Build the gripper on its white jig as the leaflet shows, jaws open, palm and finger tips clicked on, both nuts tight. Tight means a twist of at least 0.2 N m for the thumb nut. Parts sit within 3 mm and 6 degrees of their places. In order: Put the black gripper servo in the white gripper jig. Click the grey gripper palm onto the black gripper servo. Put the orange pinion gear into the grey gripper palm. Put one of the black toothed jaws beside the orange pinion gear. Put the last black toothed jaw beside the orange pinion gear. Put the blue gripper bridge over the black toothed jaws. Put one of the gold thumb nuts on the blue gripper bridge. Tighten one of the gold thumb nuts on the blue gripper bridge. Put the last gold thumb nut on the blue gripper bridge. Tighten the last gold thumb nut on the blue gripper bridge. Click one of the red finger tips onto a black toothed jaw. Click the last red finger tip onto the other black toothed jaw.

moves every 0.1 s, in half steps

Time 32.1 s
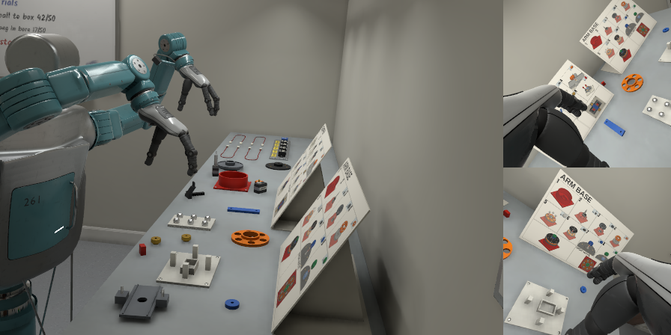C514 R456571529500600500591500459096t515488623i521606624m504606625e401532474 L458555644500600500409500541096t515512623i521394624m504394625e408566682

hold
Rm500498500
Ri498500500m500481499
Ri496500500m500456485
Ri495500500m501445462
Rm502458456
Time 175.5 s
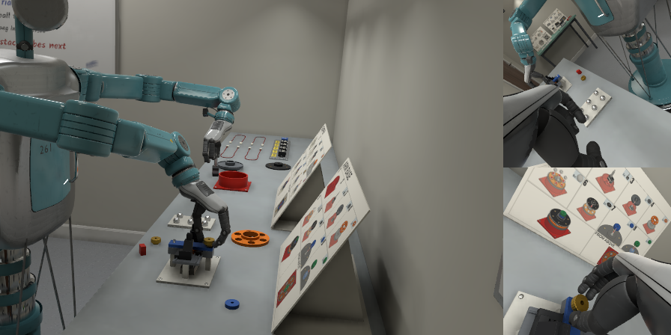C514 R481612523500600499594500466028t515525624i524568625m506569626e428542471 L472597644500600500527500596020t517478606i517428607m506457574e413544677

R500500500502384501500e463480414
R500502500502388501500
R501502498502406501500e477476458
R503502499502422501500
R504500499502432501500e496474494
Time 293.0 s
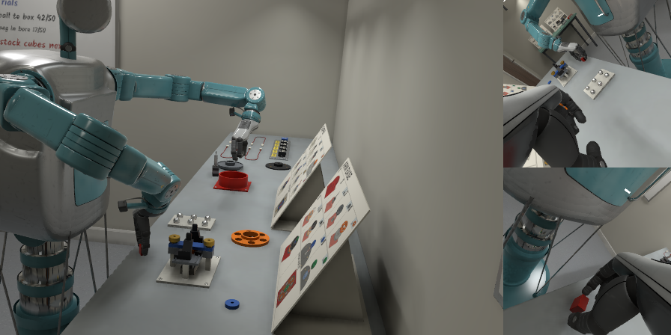C514 R439627542500600500459500591017t515524625i515569626m506543574e433548460 L494597657500600500528500596020t517478606i517428607m506457574e435544690

Rt500506500i500493500
Rt500509498i500492498m500500499
Rt501516494i502485494m500500497
Rt502525490i504477490
R500484500m500500497
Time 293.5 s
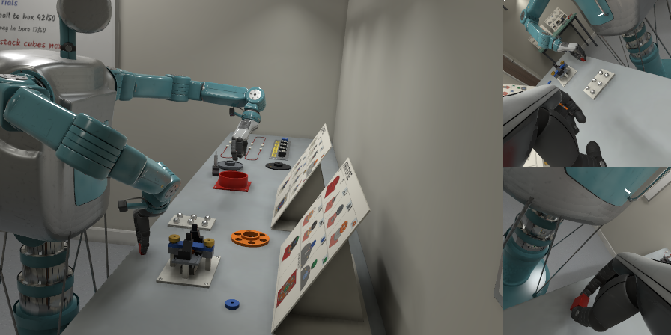C514 R439627542500600500459500591005t515532624i515561625m506544572e433548460 L494597657500600500528500596020t517478606i517428607m506457574e435544690

R500454500i504477491m500500497
R504422499500492500500m500500497
R510398497500480500500m500500497e499448496
R522390493500464500500m500500497e508448507
R539392486499448502500e521456525
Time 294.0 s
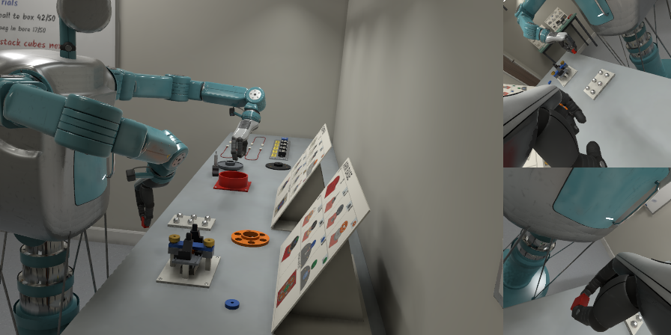C514 R441606541501600500447501585004t515533624i515562625m507544568e433538459 L493597657500600500528500596020t517478606i517428607m506457574e435543690

R560412481499434502500t502522492m500500497e535472545
R583440477499424502500e547484564
R593470472499422502500m500500497e552496578
R593494472499426502500e547504581
R581510476500438500500e539510576
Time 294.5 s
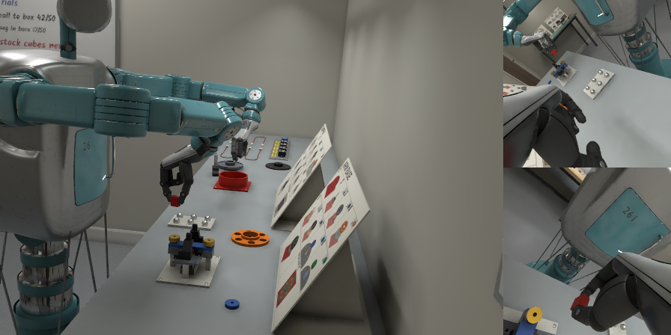C514 R462593534500600501406499535005t515533624i515562625m507544564e444534475 L494597657500600500528500596020t517478606i517428607m506457574e435543690

R565522479498454499500m500501499e527512561
R546530485498472499500
R526534492498486499500
R512528496499494497500
R503514497
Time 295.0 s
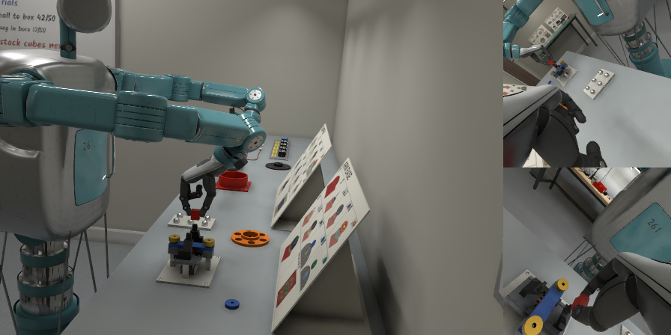C514 R472599531499600501401499511005t515533624i516562625m507545563e448538485 L494597657500600500528500596020t517478606i517428607m506457574e435543690

hold
R500502500
hold
R500502500497500501500
R502506501497502503500
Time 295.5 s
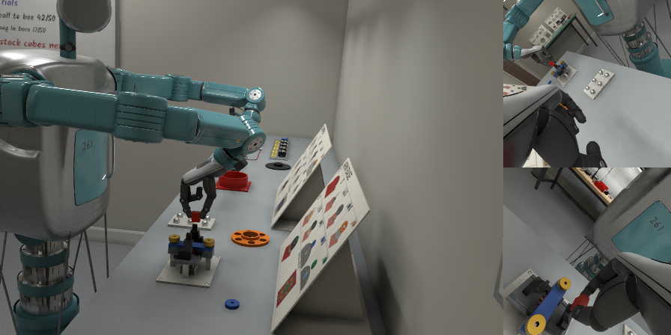C514 R472600531500600499401500511005t515533624i516562625m507545563e448538485 L493597657500600500528500596020t517478606i517428607m506457574e435543690

R502508501497504503500
R500506500
R497504501
R497504503
R497506501
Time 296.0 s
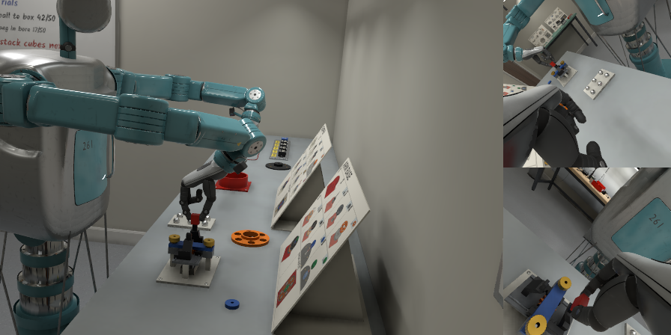C514 R472601531498600498401499513005t515533624i516562625m507545563e449539486 L493597657500600500528500596020t517478606i517428607m506457574e435543690

R500510500
R500512500
R500512500
R500512500
R500514500
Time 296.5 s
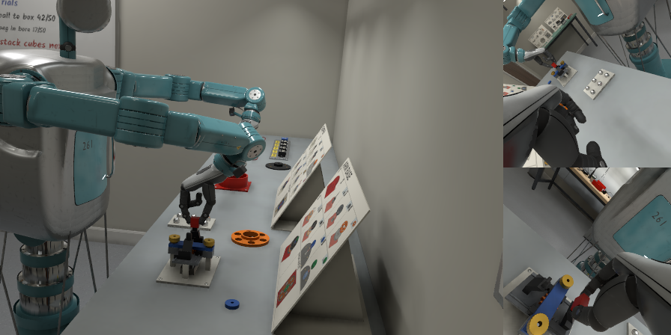C514 R472604531499600499401499513005t515533624i516562625m507545563e449541486 L493597657500600500528500596020t517478606i517428607m506457574e435543690

R500516500
R500514500
R500516500
R500520500
R500500500
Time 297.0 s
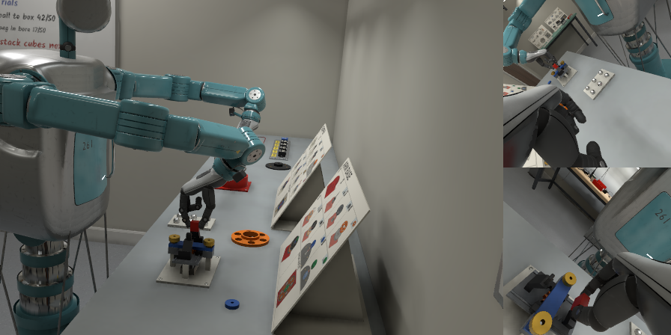C514 R472606531498600498401499513005t515533624i516562625m507545563e449542486 L493597657500600500528500596020t517478606i517428607m506457574e435543690

hold
hold
hold
hold
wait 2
R501500496
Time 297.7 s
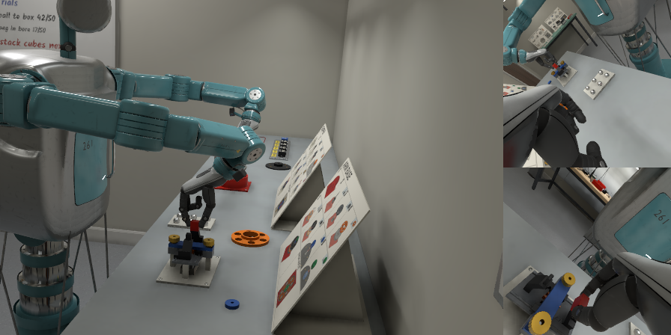C514 R472605531498600498401499513005t515533624i516562625m507545563e449542486 L494597657500600500528500596020t517478606i517428607m506457574e435543690

R500500494
R498500493
R498500493
hold
hold
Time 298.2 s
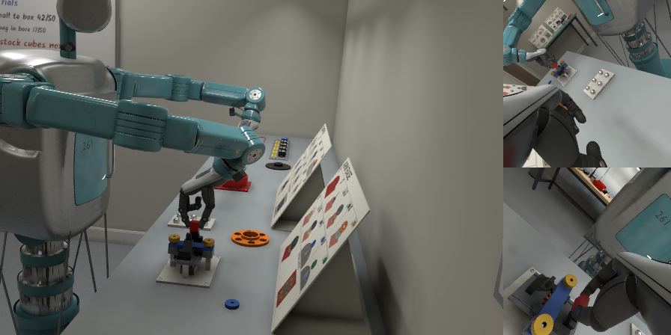C514 R472605530498600498401499513005t515533624i516562625m507545563e448542485 L493597657500600500528500596020t517478606i517428608m506457574e435543690

hold
Lt500501501i500499502
Lt501505509i499492511
Lt501517516i498480516
Lt501528515i499473513
Lt501528508i500479506
Lt499517502
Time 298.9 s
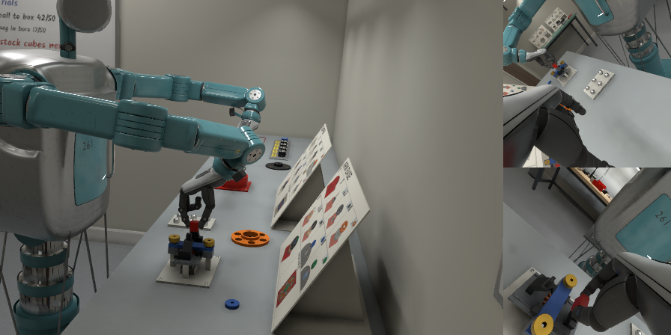C514 R472605530498600498401499513005t515533624i516562625m507545563e448542485 L493597657500600500528500596065t518508624i515398625m506457574e435543690

Lt497508499i500495499
Li500497499
hold
Rt502512497i502488496 L501502485501494498500t499494501i500506501
Rt500501500i500499500 L503504463499484497500t500489501i500512501
Rt500499500i500501500 L504506436498472493500t500489501i500513501
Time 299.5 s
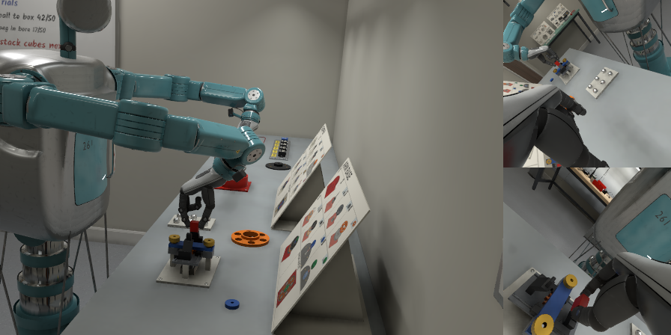C514 R472606530498600498401499513006t515532624i516562625m507545563e448542485 L494597654501600500523500597061t515506624i515403626m506457574e435544690

Rt500499500i500502500 L504508412499462491500t500488500
Rt500498500i500502500 L505510393500454489500t500488500i500508499
Rt500498500i500502500 L505512381500450487500t500488500i500510500
Rt501493500i500507500m500499504 L508512377501448485500t500488500i500511500e514498490
Ri500506500m500498507 L515512376501448485500t500489500i500512500e534494476
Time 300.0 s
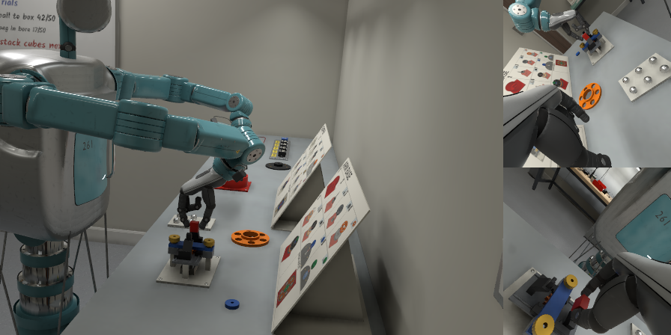C514 R472605530498600498401499513012t514528624i515567626m507544564e448542485 L496600626510599504482498598035t515488625i515419626m506457574e434544691

R500486500m500498507 L525512377501448485500t500491500i500512500
R500460500m499500506 L537512379503450486500t500491500i500506500
R484438486t500499500m499501505 L555512388503448486500t500492500i500506500
R452434461m500500502e473458435 L574514401505448487500t500499499i500505499
R424442441m500500502e453460406 L588518415507448488500t501496499i501510498m500500498
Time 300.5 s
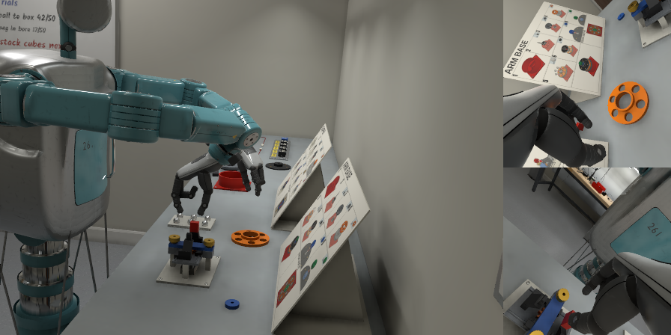C514 R467594526499600498401499513019t515523624i516571626m506543573e446536478 L508604597517598514440499580017t515476624i515431625m506457574e452547673

R409456429502500501500e440472400 L598518429509448488500t500501500i500501500m500499500
R402466424502500501500e428480400 L597524444510452489500t500496500i500502500
R398470423e418486404 L584530456510460491500t499500501i499497501m500500501
R398474423e410490412 L562536469506472494500t500498500i500501500
R398474423 L538540482504484495500t500500501i500498500
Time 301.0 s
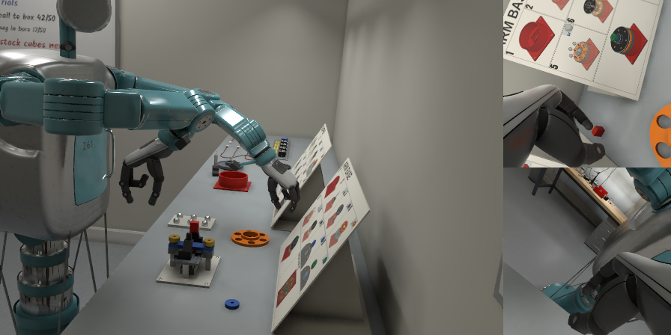C514 R442585507500600499401501513019t515523624i516571626m506543574e425530452 L530611583515595527414499551014t515474625i515434625m506456574e463552643

R405476427501500503500 L520534492t500499500
R417478436502500501500 L509518499t500501500
R432482448 Lt500500499
R448486460 L502500501
R468492476
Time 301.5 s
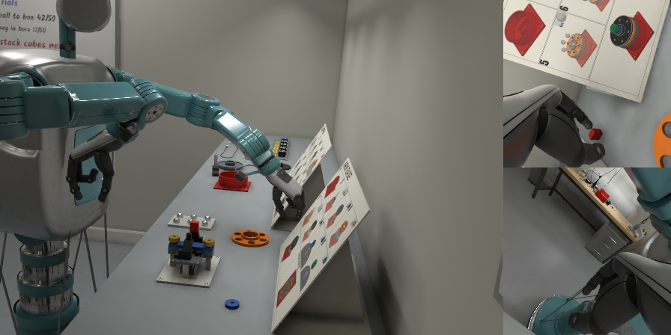C514 R421579491501600500401501513019t515523624i516571626m506543574e402531438 L533615582516595528413500549015t515474624i515432625m506457574e464554639

R487498489 L502500501500498500500
hold
L500500500
hold
L513502505500502500500
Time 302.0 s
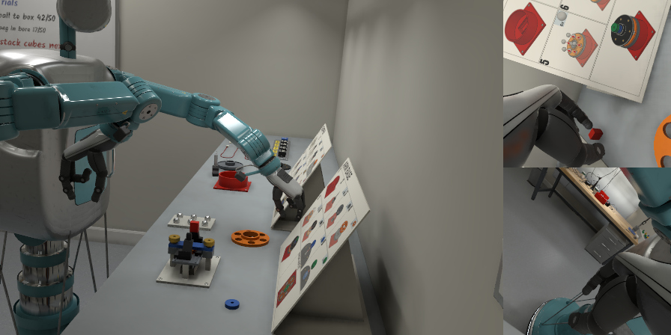C514 R420579490500600500401500513019t515523624i516571626m506543574e400532438 L533615582515595528412500548015t515474624i515432625m506457574e464554639

L536508511500504500500
L556516516500504500500
L566526517500506500500
L554534515
L531542509501502498500
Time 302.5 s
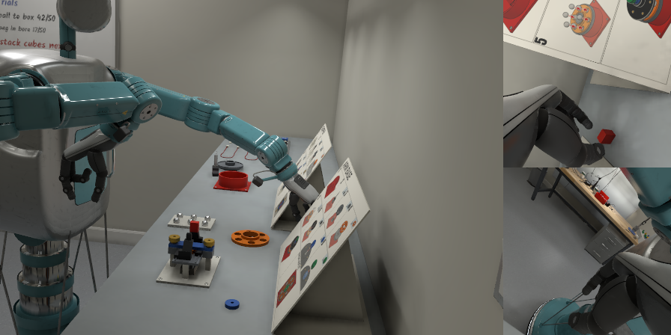C514 R420579490500600500401500513019t515523624i516571626m506543574e400532438 L546620586516595528414499552015t515474624i515432625m506457574e464557630

L512542502
L502534501
L500522500
hold
hold
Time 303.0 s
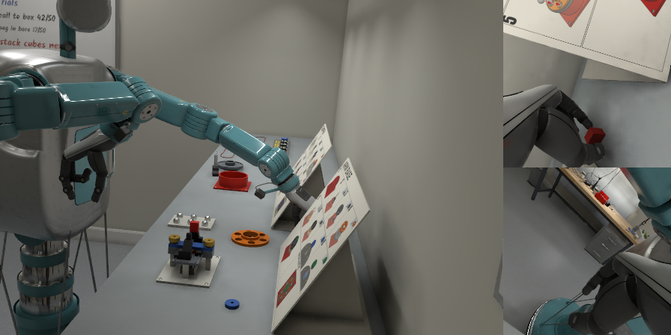C514 R420579490500600500401500513019t515523624i516571626m506543574e400532438 L547628586517595528415500552015t515474624i515432625m506457574e462561626

hold
Lt500496500i500504500
hold
hold
Lt500497500i500504500
Li500504500
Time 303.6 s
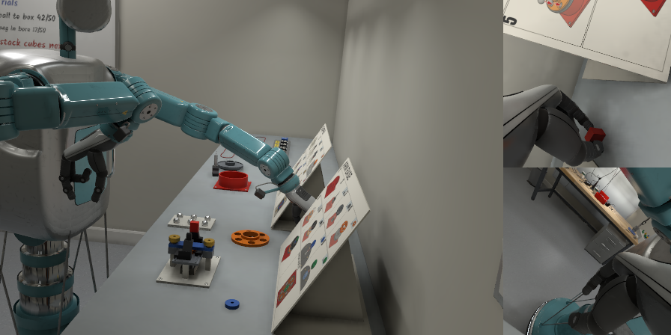C514 R420579490500600500401500513019t515523624i516571626m506543574e400532438 L547628586517594528415500552009t515470624i516436625m506457574e462561626

Lt500497500i500504500
Li500504500
Lt499497500i500504500
Lt500497500i501504500
Lt500501500i500501500
